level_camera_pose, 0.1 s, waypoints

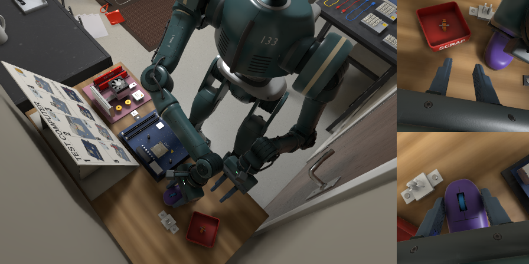R 2 862 222, -46 87 -19, -37 0 93, 55. L 146 821 221, -53 73 -44, -64 0 77, 33. Base. Camera 891, 9 88 47, 100 -10 0
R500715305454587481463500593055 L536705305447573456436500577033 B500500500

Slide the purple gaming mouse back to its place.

R500714305454587482463500593046 L536705305447573457437500578033
